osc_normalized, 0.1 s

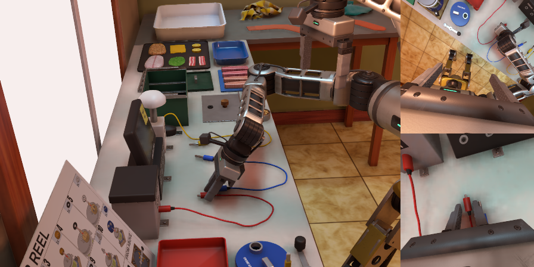R 517 -249 18, 46 -19 -87, -37 -93 0, 26. L 338 -47 398, 0 0 -100, 0 -100 0, 110. Base. Camera 909 698 769, -32 -81 -49, -92 39 -4

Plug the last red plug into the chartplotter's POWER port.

[0.000, 0.000, -0.003, 0.000, 0.000, 0.000, 0.52, 0.000, 0.000, 0.000, 0.000, 0.000, 0.000, -1.00, 0.000, 0.000, 0.000]
